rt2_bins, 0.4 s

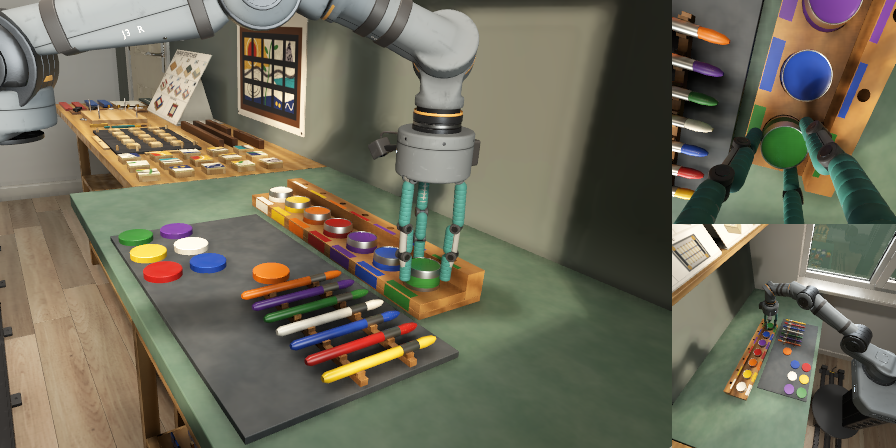R 682 -247 853, 4 1 -100, 52 85 2, 50. Base. Camera 183 -732 1158, 54 77 -34, 83 -56 5

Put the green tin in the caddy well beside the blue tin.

0 128 128 120 128 128 128 174 128 128 128
